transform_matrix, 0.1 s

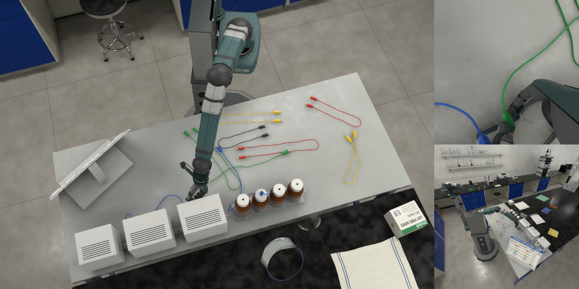R -99 -703 42, -48 -70 -53, 51 26 -82, 1, tips 19 37 106, 18 60 107, 6 45 62. Base. Camera 120 -1260 1943, -6 41 -91, 100 9 -3
matrix: -0.712 0.514 -0.478 -0.099 0.662 0.264 -0.701 -0.703 -0.234 -0.816 -0.528 0.042; gripper: 0.001; thumb: 0.019 0.037 0.106; index: 0.018 0.060 0.107; middle: 0.006 0.045 0.062
base: 0.000 0.000 0.000

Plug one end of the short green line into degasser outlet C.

matrix: -0.724 0.509 -0.466 -0.097 0.654 0.289 -0.699 -0.709 -0.221 -0.811 -0.542 0.042; gripper: 0.000; thumb: 0.020 0.045 0.103; index: 0.019 0.052 0.103; middle: 0.006 0.045 0.061
